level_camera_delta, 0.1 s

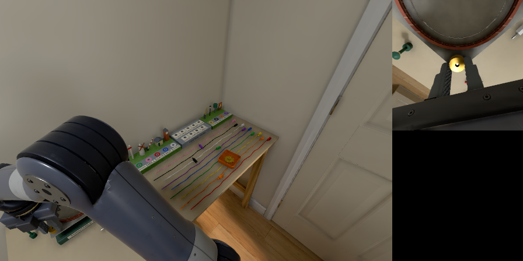R -439 561 235, 0 100 -1, 96 0 28, 24. Base. Camera 1428, 0 62 79, 100 0 0

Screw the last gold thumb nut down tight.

R498499502500559500490 B500500500
